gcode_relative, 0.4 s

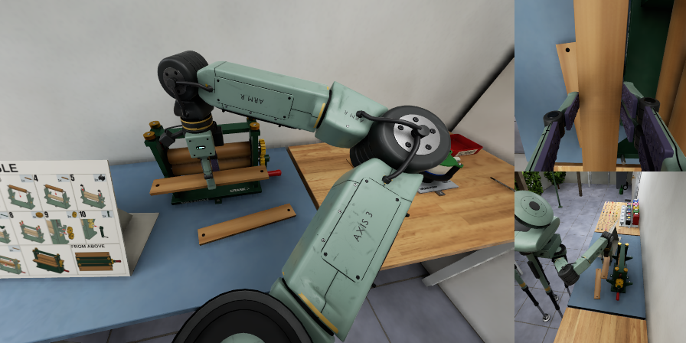R 602 45 175, -1 0 -100, 100 1 -1, 49. Base. Camera 238 -15 514, 72 -13 -68, -18 -98 0

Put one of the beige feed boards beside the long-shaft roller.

G91 G1 X3.9 Y4.4 Z0.0 A0.0 B-0.2 C-0.3 S39.9
